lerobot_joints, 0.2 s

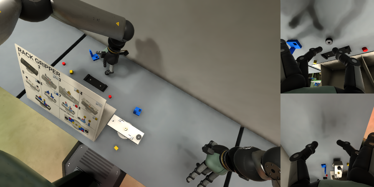R joints 116 77 -125 119 -79 0 -49, 404 -415 1006, -1 0 -100, -100 1 1, 52, tips 0 -35 145, 23 103 129, 0 34 147, -23 103 129. L joints 95 3 -140 60 -67 34 -161, 567 186 904, -27 21 -94, -59 -81 -1, 26, tips 0 23 145, 23 -103 129, 0 -21 147, -23 -102 129. Torso joints 830. Base. Camera 274 -121 1582, 37 10 -93, 51 -85 11
{"right_j1.pos": 115.9, "right_j2.pos": 76.6, "right_j3.pos": -125.2, "right_j4.pos": 119.2, "right_j5.pos": -78.8, "right_j6.pos": 0.1, "right_j7.pos": -48.7, "right_grip.pos": 41, "right_thumb_x.pos": 0.0, "right_thumb_y.pos": -35.5, "right_thumb_z.pos": 145.1, "right_index_x.pos": 23.0, "right_index_y.pos": 102.8, "right_index_z.pos": 129.1, "right_middle_x.pos": 0.0, "right_middle_y.pos": 34.1, "right_middle_z.pos": 146.6, "right_ring_x.pos": -23.0, "right_ring_y.pos": 102.7, "right_ring_z.pos": 129.1, "left_j1.pos": 94.8, "left_j2.pos": 3.4, "left_j3.pos": -140.1, "left_j4.pos": 60.4, "left_j5.pos": -67.1, "left_j6.pos": 34.0, "left_j7.pos": -161.2, "left_grip.pos": 21, "left_thumb_x.pos": 0.0, "left_thumb_y.pos": 22.9, "left_thumb_z.pos": 144.9, "left_index_x.pos": 23.0, "left_index_y.pos": -103.0, "left_index_z.pos": 128.8, "left_middle_x.pos": 0.0, "left_middle_y.pos": -21.1, "left_middle_z.pos": 146.7, "left_ring_x.pos": -23.0, "left_ring_y.pos": -102.4, "left_ring_z.pos": 129.3, "t1.pos": 829.6, "forward.pos": 0.0, "left.pos": 0.0, "turn_left.pos": 0.0}

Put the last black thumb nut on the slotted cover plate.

{"right_j1.pos": 115.9, "right_j2.pos": 76.6, "right_j3.pos": -125.1, "right_j4.pos": 119.3, "right_j5.pos": -78.9, "right_j6.pos": 0.1, "right_j7.pos": -48.7, "right_grip.pos": 41, "right_thumb_x.pos": 0.0, "right_thumb_y.pos": -35.5, "right_thumb_z.pos": 145.4, "right_index_x.pos": 23.0, "right_index_y.pos": 102.7, "right_index_z.pos": 129.2, "right_middle_x.pos": 0.0, "right_middle_y.pos": 33.9, "right_middle_z.pos": 146.7, "right_ring_x.pos": -23.0, "right_ring_y.pos": 102.7, "right_ring_z.pos": 129.2, "left_j1.pos": 92.5, "left_j2.pos": 2.9, "left_j3.pos": -140.3, "left_j4.pos": 58.5, "left_j5.pos": -65.9, "left_j6.pos": 33.2, "left_j7.pos": -160.1, "left_grip.pos": 21, "left_thumb_x.pos": 0.0, "left_thumb_y.pos": 23.0, "left_thumb_z.pos": 144.9, "left_index_x.pos": 23.0, "left_index_y.pos": -103.1, "left_index_z.pos": 129.1, "left_middle_x.pos": 0.0, "left_middle_y.pos": -21.2, "left_middle_z.pos": 146.6, "left_ring_x.pos": -23.0, "left_ring_y.pos": -102.5, "left_ring_z.pos": 129.6, "t1.pos": 829.7, "forward.pos": -0.1, "left.pos": 0.2, "turn_left.pos": 0.0}
